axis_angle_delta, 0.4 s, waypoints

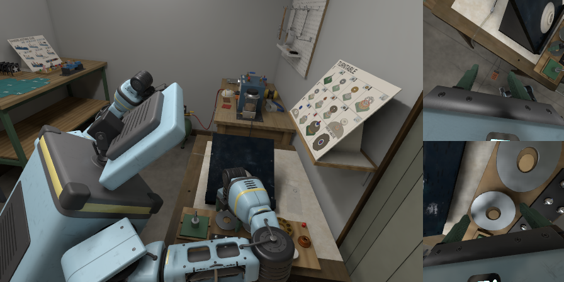R 512 -168 35, 0 -1 -100, -5 -100 1, 110. L 484 272 282, 38 -19 -90, -42 -91 1, 65. Base. Camera 26 -569 756, 58 64 -51, 77 -63 8

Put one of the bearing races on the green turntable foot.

right position: -0.1 0.0 -0.2; rotation: 0.62 -0.21 -0.76 0.7; gripper: 8.6
left position: 0.0 0.0 -0.2; rotation: -1.00 0.03 -0.05 0.1
base: 0.0 0.0 0.0
